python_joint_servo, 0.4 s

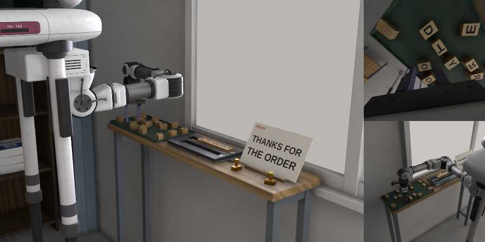R joints 10 92 -88 98 93 -92 26, 646 333 41, 0 0 -100, 88 -47 0, 42. Torso joints 685. Base. Camera -407 -1441 564, 58 77 -25, 80 -60 0
arm.servo_j([0.168, 1.609, -1.531, 1.707, 1.615, -1.604, 0.457])
arm.gripper.move(0.042)
torso.move(0.685)
base.move(0.000, 0.000, 0.000)

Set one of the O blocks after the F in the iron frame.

arm.servo_j([0.169, 1.597, -1.541, 1.710, 1.600, -1.595, 0.459])
